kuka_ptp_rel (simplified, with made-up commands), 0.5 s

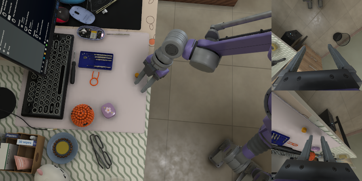R joints 70 31 151 36 72 -66, 213 -603 29, 51 -9 -85, 17 99 0, 29. L joints -20 21 93 -3 82 21, 489 -12 227, 0 0 -100, 0 100 0, 80. Torso joints 274. Camera 452 -414 1054, -20 -18 -96, -69 73 1

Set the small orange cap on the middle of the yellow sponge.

R: PTP_REL {A1 4.44, A2 0.38, A3 -5.47, A4 0.97, A5 2.71, A6 -3.67}
R: GRIP(37.6)
